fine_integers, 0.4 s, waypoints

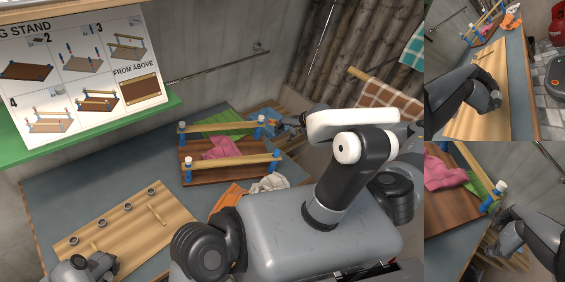R 626 -289 876, 0 0 -100, 90 43 0, 46, tips 17 16 123, 26 78 124, 6 78 124, -15 78 121. L 190 462 830, 4 -4 -100, -79 61 -6, 18, tips 16 -30 123, 25 -64 124, 6 -66 124, -14 -60 121. Base. Camera -156 283 1730, 67 -20 -71, -23 -97 7
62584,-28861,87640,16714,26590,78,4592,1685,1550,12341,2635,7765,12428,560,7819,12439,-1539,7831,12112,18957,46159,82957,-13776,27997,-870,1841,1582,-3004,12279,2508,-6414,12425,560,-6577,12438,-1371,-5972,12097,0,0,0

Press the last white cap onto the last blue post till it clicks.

62605,-28866,87629,16714,26589,76,4576,1691,1560,12343,2629,7817,12435,560,7864,12437,-1552,7865,12114,22483,48186,86165,-14436,27597,-738,356,2000,-5591,11326,2410,-4848,11848,560,-5556,12033,-1398,-5966,12099,2,1,-3
